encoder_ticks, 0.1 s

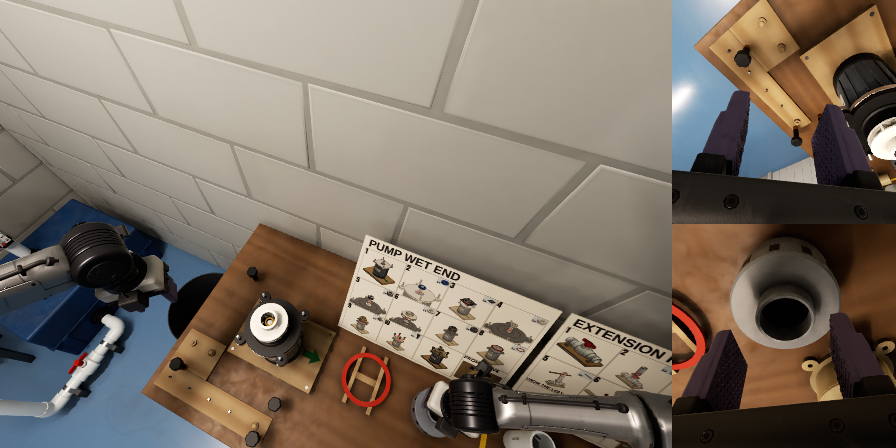R joints 43 54 -101 124 36 -69 118, 253 -231 102, 0 0 -100, -58 -82 0, 64. L joints 83 65 -103 113 79 -74 -113, 445 343 298, 0 0 -100, 29 -96 0, 49. Torso joints 520. Base. Camera 230 -1 876, 54 -1 -84, -2 -100 0
2532,2668,899,3457,2459,1263,3392,64,2990,2791,880,3339,2951,1211,764,49,520,0,0,2048

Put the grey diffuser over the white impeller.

2533,2665,892,3448,2455,1272,3393,64,2989,2790,880,3338,2950,1212,764,49,521,0,0,2048
